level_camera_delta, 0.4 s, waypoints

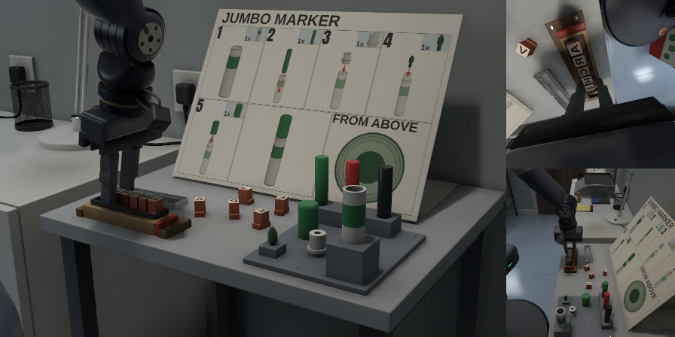R -194 301 894, -17 98 11, -55 -1 -83, 25. Base. Camera 345, -1 29 96, 100 2 0

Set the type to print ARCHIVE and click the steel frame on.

R501489501500500500505
